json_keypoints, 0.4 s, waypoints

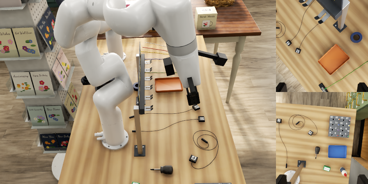R 337 -552 482, 20 0 -98, 1 -100 0, 89. L 321 4 370, -2 -30 -95, -67 71 -21, 89. Camera 190 -1135 1017, 0 74 -67, 100 -5 -6
{"right": {"points": [312.9, -551.9, 599.9, 336.7, -497.6, 482.1, 337.5, -606.6, 482.5]}, "left": {"points": [323.1, 40.4, 484.2, 284.3, 42.7, 358.3, 357.1, -34.9, 381.6]}}

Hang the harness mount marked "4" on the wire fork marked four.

{"right": {"points": [317.4, -555.1, 593.0, 342.1, -500.5, 475.6, 337.9, -609.4, 474.7]}}
